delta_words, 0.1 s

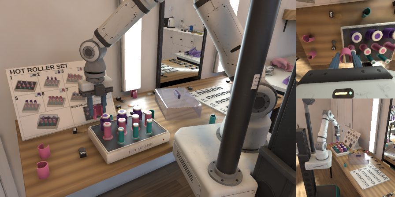R -176 371 693, -1 100 0, 84 1 54, 36. Base. Camera 533, 1 41 91, 100 -3 0

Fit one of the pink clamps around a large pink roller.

R right 27 down 1 tipaway 0 close 8
